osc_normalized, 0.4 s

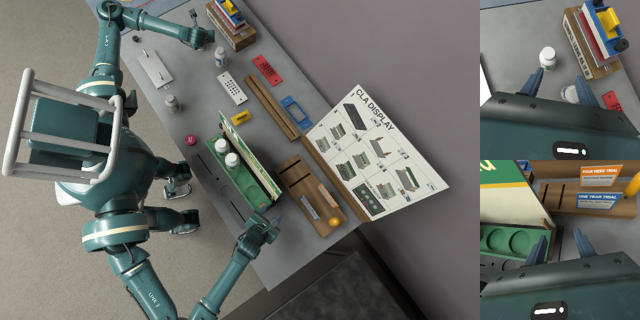R 511 -231 956, 55 48 -68, 65 -76 -1, 52. L 402 564 994, 14 64 -75, 98 -20 2, 62. Base. Camera 381 -306 2005, 5 27 -96, 98 -21 -1

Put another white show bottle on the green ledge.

[0.000, 0.000, 0.000, 0.000, 0.000, 0.000, 0.05, -0.086, 0.212, -0.100, -0.028, 0.004, 0.266, -0.13, 0.000, 0.000, 0.000]
